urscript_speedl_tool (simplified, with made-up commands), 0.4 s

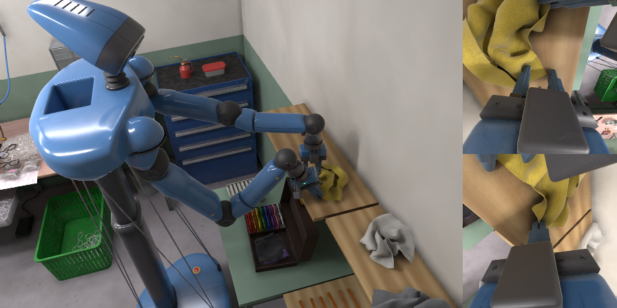R 230 979 866, 54 84 2, 84 -54 -9, 2. L 224 981 983, 0 100 -8, -100 0 1, 38. Base. Camera 1463, -6 66 75, 100 9 0

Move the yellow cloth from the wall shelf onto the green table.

right: speedl(in_tool([0.001, -0.001, 0.008, 0.00, 0.00, 0.00]), a=5)
right: rq_move(233)
left: speedl(in_tool([0.000, 0.001, 0.002, 0.00, 0.00, 0.00]), a=5)
left: rq_move(152)
set_base([0.000, 0.000, 0.000])
